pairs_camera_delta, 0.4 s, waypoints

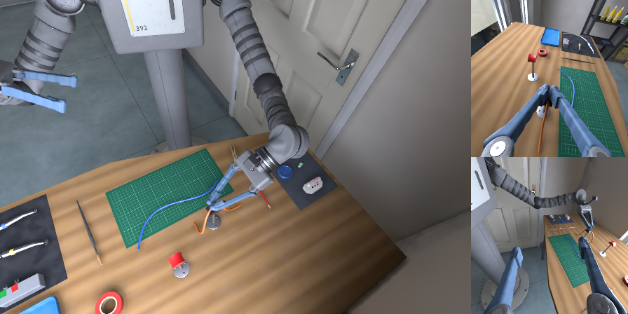R -430 -165 650, 89 14 44, 26 63 -73, 124. L -56 122 667, -75 64 16, -54 -73 42, 1. Camera 1620, 7 -54 -84

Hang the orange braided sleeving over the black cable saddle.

L: position x=+0 y=+0 z=+0 grip=+21
